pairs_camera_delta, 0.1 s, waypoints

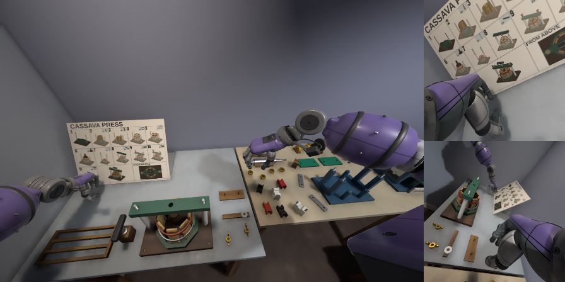R 164 90 517, -1 76 65, -97 -15 17, 31, tips 15 23 125, 24 69 126, 6 70 125, -10 40 66. L -504 221 617, 0 76 64, 29 62 -73, 18, tips 16 -23 106, 17 -69 107, 6 -44 73, -10 -40 66. Base. Camera 606, 0 -76 -65

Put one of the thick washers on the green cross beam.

R: position x=-1 y=+0 z=+0 rotation rx=+0.1 ry=-0.3 rz=-0.6 grip=+1 thumb thumb_x=-1 thumb_y=+1 thumb_z=+0 ring ring_x=+0 ring_y=+0 ring_z=+0 | L: position x=-11 y=+4 z=+9 rotation rx=+0.3 ry=-0.3 rz=+0.2 grip=+1 thumb thumb_x=+0 thumb_y=+1 thumb_z=+1 index index_x=-1 index_y=-3 index_z=+1 middle middle_x=+0 middle_y=+0 middle_z=+1 ring ring_x=+0 ring_y=+0 ring_z=+0 | base forward=+0 left=+0 turn_left=+0.0
